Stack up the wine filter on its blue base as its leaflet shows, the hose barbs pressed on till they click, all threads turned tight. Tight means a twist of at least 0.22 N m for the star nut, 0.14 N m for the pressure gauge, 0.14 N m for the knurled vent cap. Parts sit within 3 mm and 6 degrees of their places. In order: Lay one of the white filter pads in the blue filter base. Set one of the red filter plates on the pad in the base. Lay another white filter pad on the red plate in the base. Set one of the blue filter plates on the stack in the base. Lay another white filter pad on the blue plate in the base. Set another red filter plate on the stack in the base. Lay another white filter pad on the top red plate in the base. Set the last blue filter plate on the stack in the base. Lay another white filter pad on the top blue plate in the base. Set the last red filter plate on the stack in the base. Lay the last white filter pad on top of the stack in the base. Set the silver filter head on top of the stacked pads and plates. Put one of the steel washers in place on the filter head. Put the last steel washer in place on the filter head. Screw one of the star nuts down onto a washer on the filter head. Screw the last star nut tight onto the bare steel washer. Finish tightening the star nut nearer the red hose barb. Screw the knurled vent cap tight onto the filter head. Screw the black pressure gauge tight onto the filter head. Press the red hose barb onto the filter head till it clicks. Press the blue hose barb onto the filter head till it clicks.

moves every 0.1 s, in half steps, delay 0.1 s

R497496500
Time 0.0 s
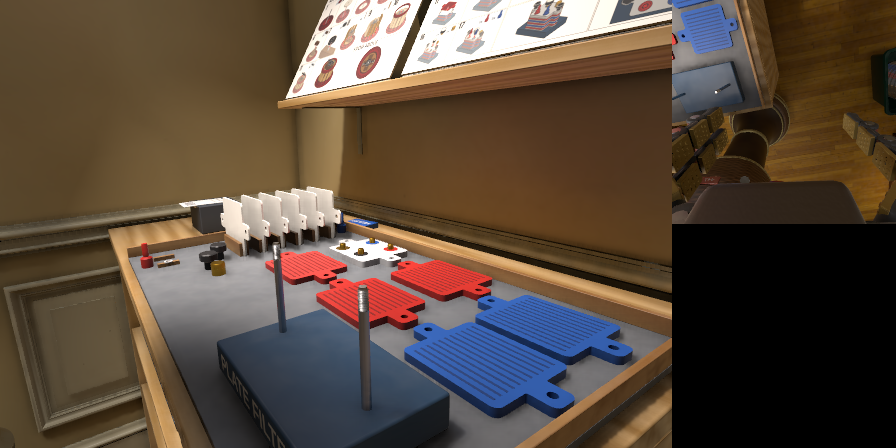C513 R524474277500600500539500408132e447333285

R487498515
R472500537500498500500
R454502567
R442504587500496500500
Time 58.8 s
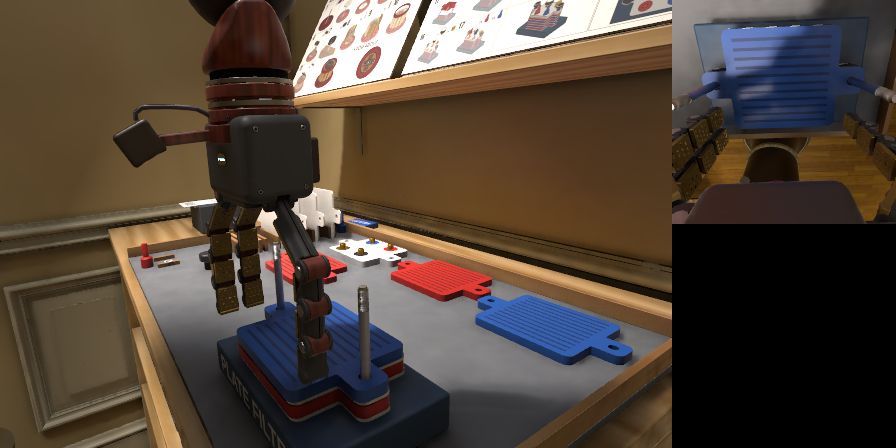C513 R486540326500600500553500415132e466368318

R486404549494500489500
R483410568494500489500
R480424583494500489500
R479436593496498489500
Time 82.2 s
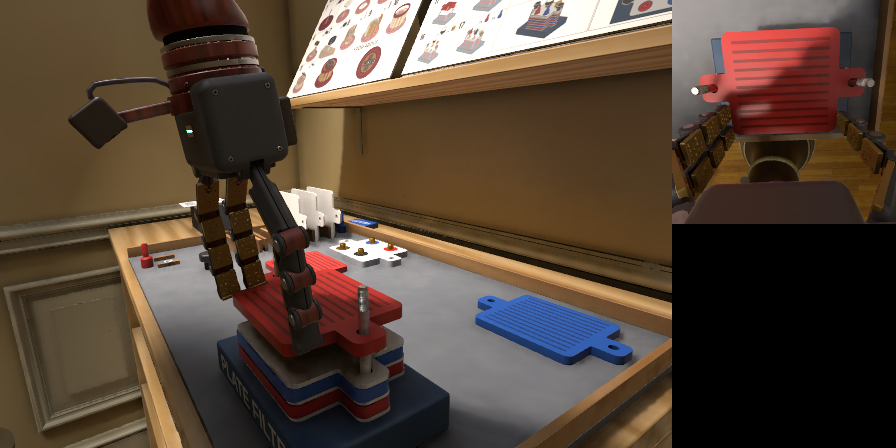C513 R487536327512599507553500415119e449367310

R498520496
R498508496
hold
hold
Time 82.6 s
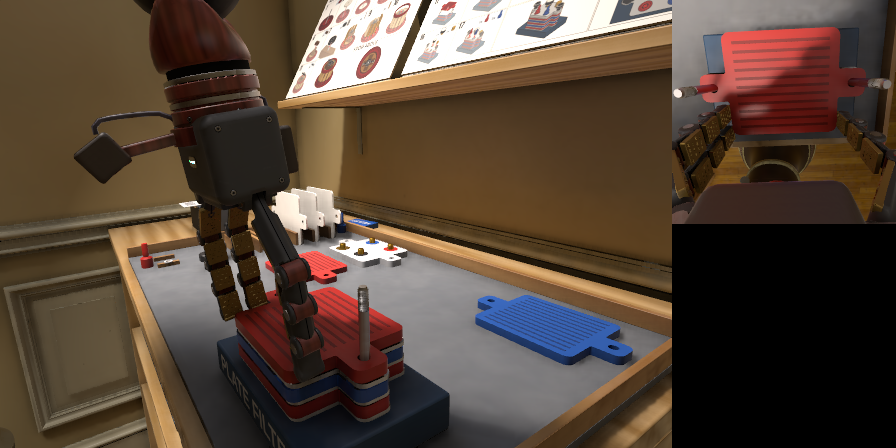C513 R487540327512599507553500415119e448372310

hold
R497498497500500500513
hold
hold
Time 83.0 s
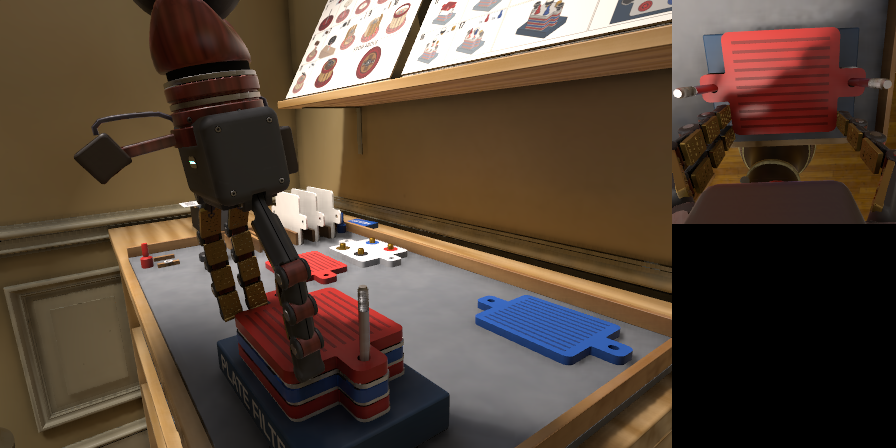C513 R487540327512599507553500415119e449372310

hold
hold
hold
hold
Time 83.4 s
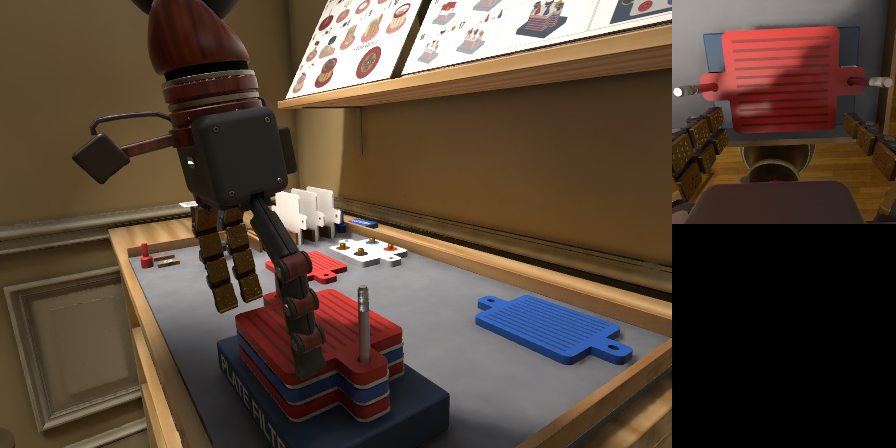C513 R487540327512599507553500415132e449372310

hold
R494474495
R488450495501500499500
R488426511501500490500
R489420530502500480500
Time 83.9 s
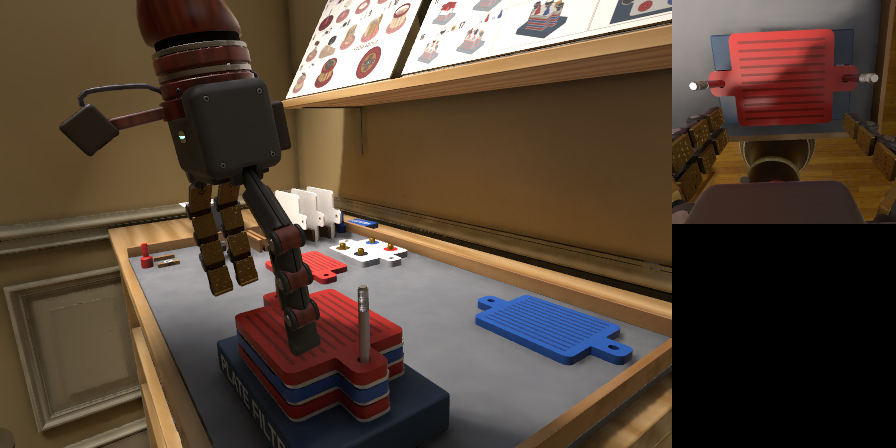C513 R486534326513599507553499415132e446368309

R491420559501498474500
R489430579501498474500
R487442593501498477500
R486454600503498479500
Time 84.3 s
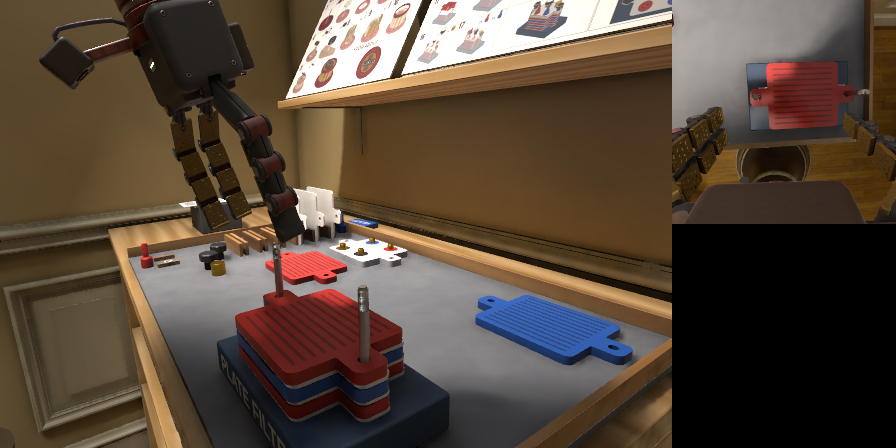C513 R484519339530595508552491415132e443353319

R482462605504496480500
R482468605505496483500
R484472606506496484500
R485476607506498484500
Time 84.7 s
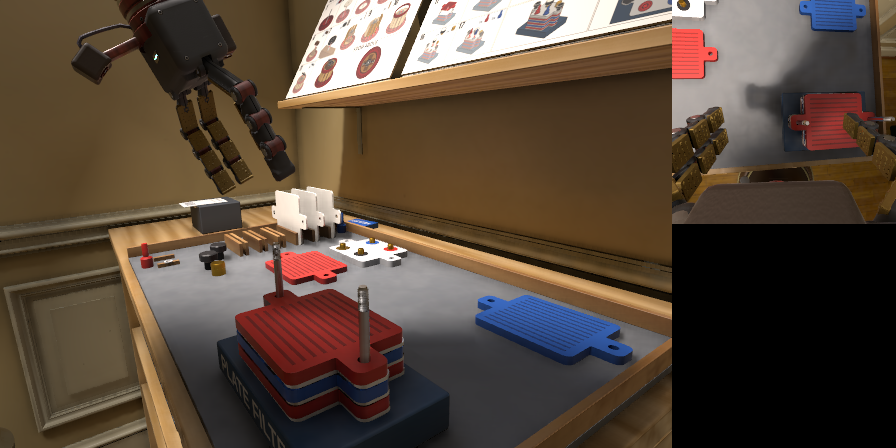C513 R480511364544589510552484416132e434348337

R482480607506498487500
R481484609506496487500
R483486610508496488500
R482490607508496488500
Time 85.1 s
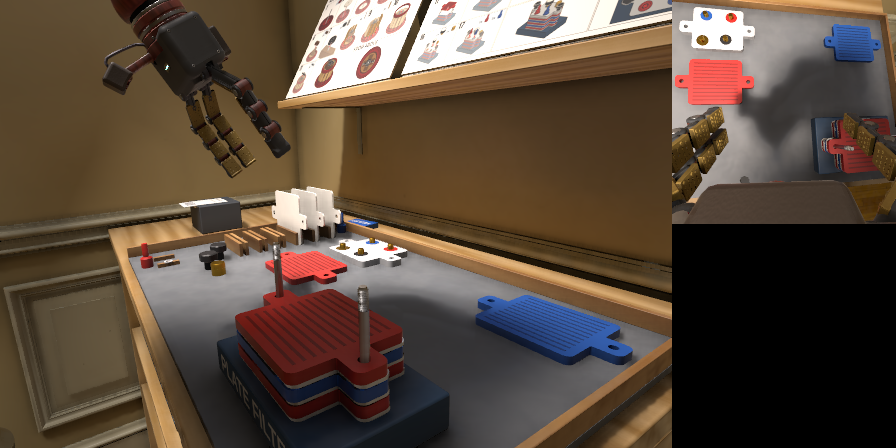C513 R477509384551585513551482416132e428349347

R482492607511496488500
R481494609511496488500
R481496609509496490500
R483500610509496490500
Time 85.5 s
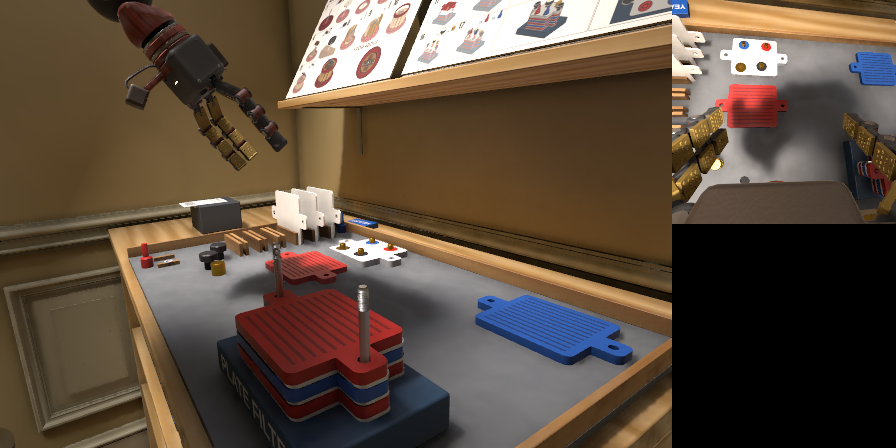C513 R474508410558579519551483416132e421356361

R482506607511496491500
R482506607512496489500
R481510606515496489500
R481512606515496489500
